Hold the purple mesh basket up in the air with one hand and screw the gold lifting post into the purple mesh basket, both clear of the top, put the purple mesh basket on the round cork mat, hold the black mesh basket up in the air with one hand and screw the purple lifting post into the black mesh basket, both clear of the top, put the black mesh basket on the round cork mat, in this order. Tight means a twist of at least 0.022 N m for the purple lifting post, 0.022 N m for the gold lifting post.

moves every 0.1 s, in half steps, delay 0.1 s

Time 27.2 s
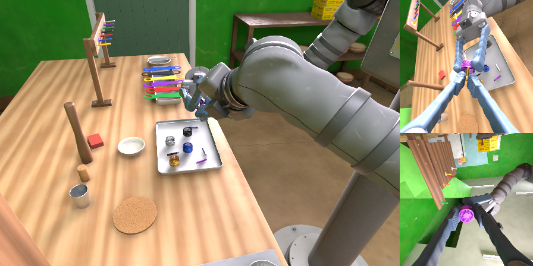C536 R500573380499476403598479504028e581604460 L499573376462562568575564484004e588551281

R500500498500468368500 L500500500
R500500498500468368500e500502494 L500498498
R500500498500468368500e502502492 L500498496
R500500498500470376500e502502492 L500498494
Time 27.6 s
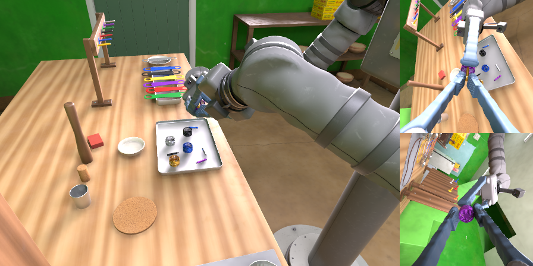C536 R500573380499476403548415521028e581604460 L499573376462562569575564484004e588551281

R500500500499478414500
hold
hold
R500502502500500498500
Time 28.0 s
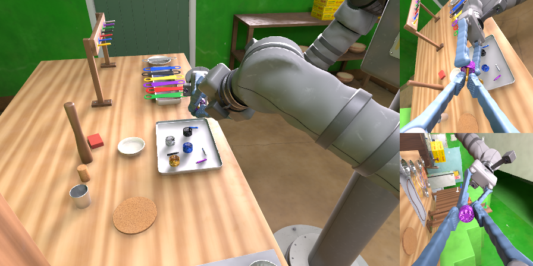C536 R500573379499476403500403524028e581604459 L499573375462562569575564484004e588551281

hold
L500498498500500500510
hold
hold
hold
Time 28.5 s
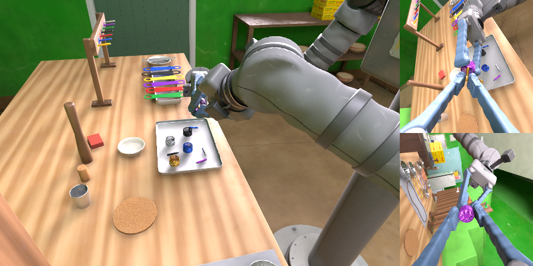C536 R500573379499476403500403524028e581604460 L499573375462562569575564484007e588551281

hold
hold
R500498500500502508500 L500500500502498498500
R500498500501510542500 L500500500510496490500
R500500500501520580500 L502500500519488477500
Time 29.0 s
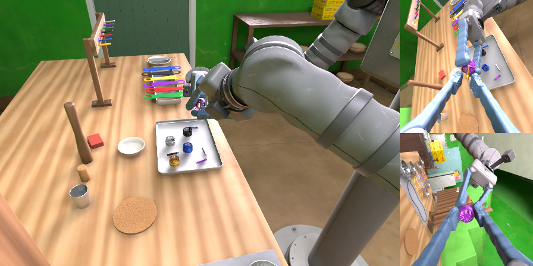C536 R500573380499476403503403524028e581604460 L499573375462562569576563485016e589551281

R500500500499526606500 L504502498535474453500
R500500500500528614500e500500498 L506502498546460429500
R498500500502530616500e500500496 L504500500553448410500
R498500500502530616500e500500498 L504498502555444400500
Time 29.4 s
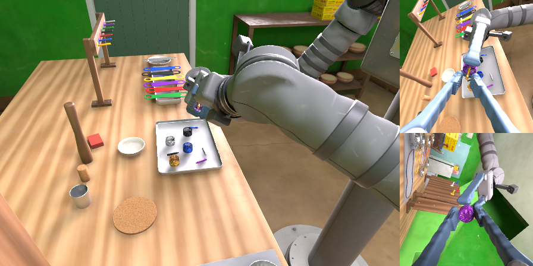C536 R500573380499476403565426518028e581604460 L499573375469557576593535512016e589556283

R500500500500528616500e500500502 L506500504551442396500
R500500500500528616500e500500502 L504498504549444392500
R500500500500528616500e500500502 L504498504545444391500
R500500500502530616500e500500502 L502496502542446389500
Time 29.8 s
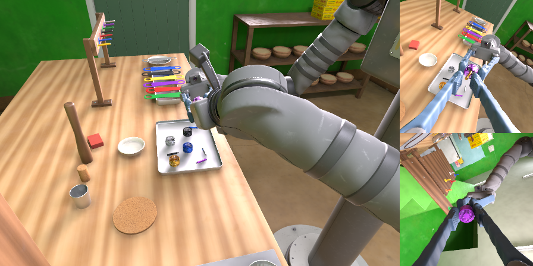C536 R500573380499476403599489502028e581604460 L500573375476550583582464545016e589560286

R500500500502530616500e500500502 L502496502540448389500
R500500500500530616500e500500502 L500496504538448387500
R500500500500530616500e500500502 L500498502534450385500
R500500500500530616500 L500496502532452383500
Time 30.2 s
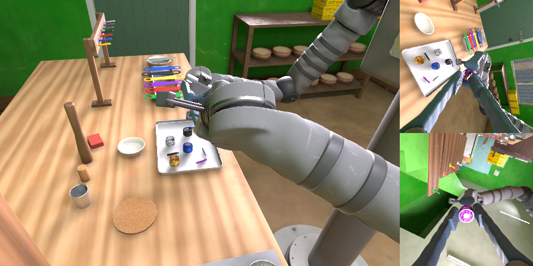C536 R500573380499476403580558484028e581604461 L500572376481544588519414547016e588562289

R500500500502530618500 L498496502530454383500
R500500500502528618500e500500498 L498498502528454381500
R500500500500528616500 L498498500528456379500
R500500500500528616500 L498498500526456379500e493506518
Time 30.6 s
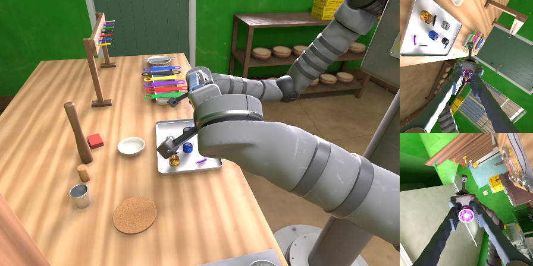C536 R500573380499476403516596476028e581604461 L500571376487540591442422525016e587562292

R500500500500530616500 L498500500524458379500
R500500500500530616500 L498500500522460377500
R502500500500530616500 L498502500520462377500
R500500500502528616500e500500498 L498500502518464375500
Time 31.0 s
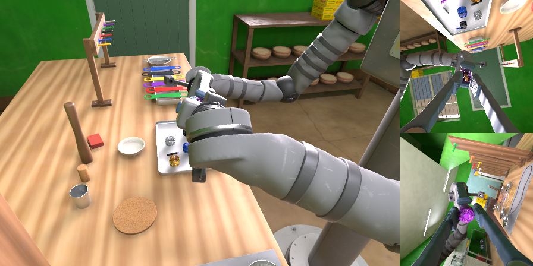C536 R500573380499476403444580481028e581603461 L500571376491534594401485496016e585562295

R500500500502528618500 L500502504516466375500
R500500500500528618500 L500502504516466375500
R500500500500528618500 L500502504514468375500
R500500500500530616500e502502498 L500500504512468374500
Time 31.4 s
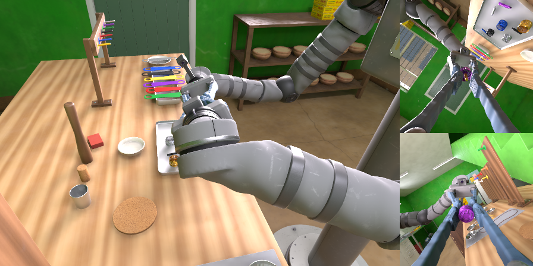C536 R500573380499476403402520496028e581603462 L500572376496530595423560478016e583561297

R500500500500530616500e502502496 L500502502510470376500
R500500500500530616500e502502496 L502502502510474384500
R500500500502528616500 L500500502507480410500
R500500500502528610500 L500500502504488438484
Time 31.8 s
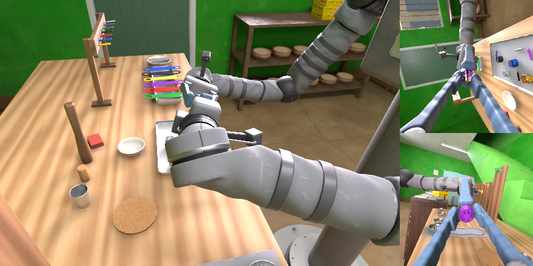C536 R500573380499476403415450514028e581604461 L500572377500525597490596475016e582560300

R500500500500518576500 L500500500501494466500
hold
R500500500500502510500
hold
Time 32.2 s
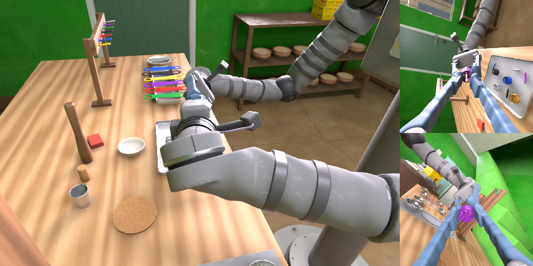C536 R500573380499476403445419521028e581603462 L500572377502525597512596475005e581559300

hold
hold
hold
R500500500501488454500e502502494 L500498500502510548500e502508504
R500500500499476406500 L500498500501522596500e502508504
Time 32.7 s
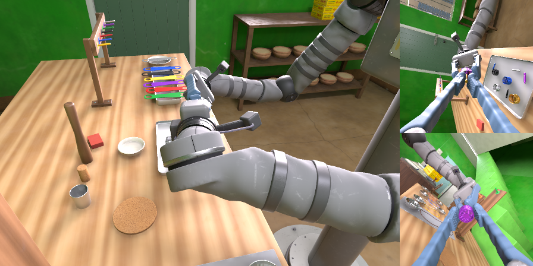C536 R500573380499476403444420521028e581603462 L500572377502524597510596476003e581560300

R500500500500468374500 L500498500500532626500e502506504
R500502500500468368500 L500500500500534632500
R500502500500468366500 L500500500500534634500
R500500500500468366500 L500500500500534636500
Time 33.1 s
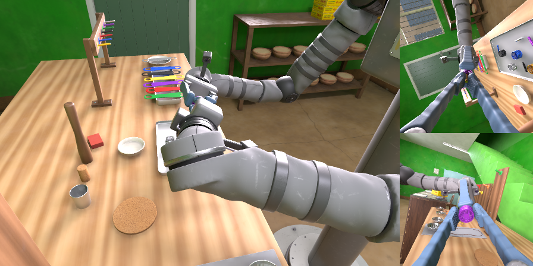C536 R500573380499476403402482505028e581603461 L500572377501524597436575482003e581560301

R500500500500466364500e500500498 L500500500500534636500
R500500502500466364500e500500496 L500500500500534634500
R498500500500466364500e500502496 L500500500500532634500
R498500500500468366500e500500498 L500500500500532634500
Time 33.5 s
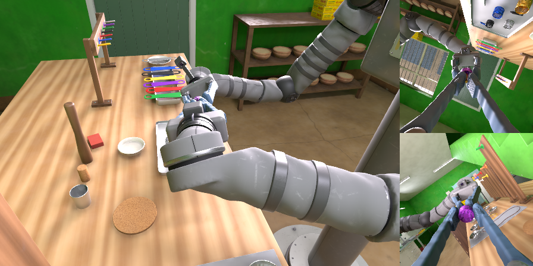C536 R500573380499476403423562485028e581603461 L500572377502524597400501502003e581560301

R500500500500468366500 L500500500500534636500
R500500500500468366500 L500500500500534636500
R500500502500466366500e500500498 L500500500500534636500
R500502500500466366500e498500496 L500500500500534634500
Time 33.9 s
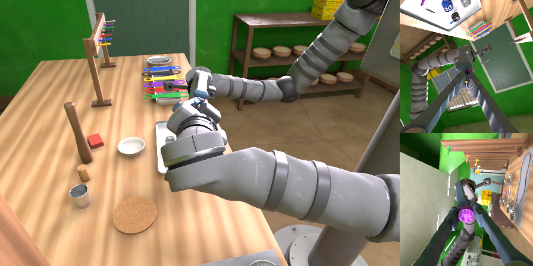C536 R500573380499476403499597476028e581604461 L500572377501524597436426520003e581560301

R500502500500466364500e500500496 L500500498500534634500
R500500500500466364500e500500498 L500500500500534634500
R500500500500466364500 L500498500502534636500
R500502500500466366500 L498498500502534634500
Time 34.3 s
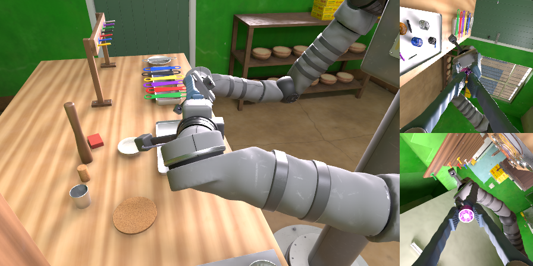C536 R500573380499476403577562483028e581604461 L500572377501525597518405524003e581560301

R500502500500466366500e500500498 L500498500502534634500
R500502502500466366500e500500496 L500498500500534634500
R500502500500466364500e500500496 L500498500500534636500
R500502500500466364500e500500498 L500498500500534636500
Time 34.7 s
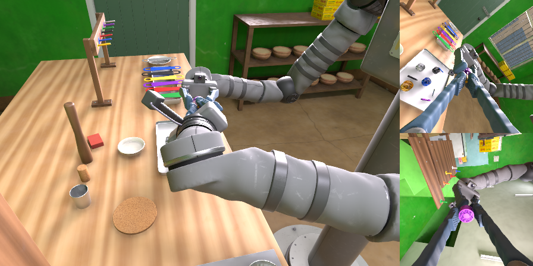C536 R500573380499476403598482503028e581604460 L500572377501525597587452511003e581560301

R500502500500466366500e500500498 L500500500502534636500
R500502500500466366500e500500498 L500500500502534634500
R500502500500466366500e500500498 L500500500500534634500
R500502500500468372500e502500498 L500498500500532626510
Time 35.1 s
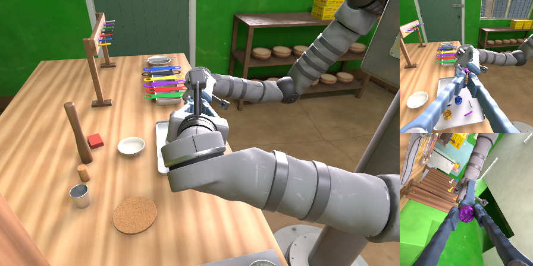C536 R500573380499475403549415521028e581604460 L500572377501524597593535490003e581561301

R500500500501478412500 L500498500501522588507
R498502500501490456500 L500498500501510544500
hold
R500500500
